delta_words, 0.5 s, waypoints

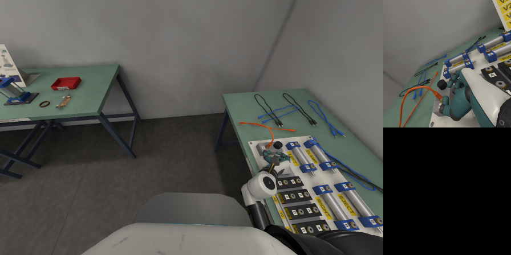R 380 557 287, 14 38 92, 99 0 -15, 12, tips 17 28 106, 18 66 107, 6 44 74, -10 41 66, -22 39 60. Base. Head 2 52. Camera 644, 0 79 61, 100 0 0

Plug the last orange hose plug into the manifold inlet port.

R right 18 up 57 near 7 tipnear 5 cw 1 tipright 8 open 1t500500500i500500500m500500499r500500499l500500500 B500500500
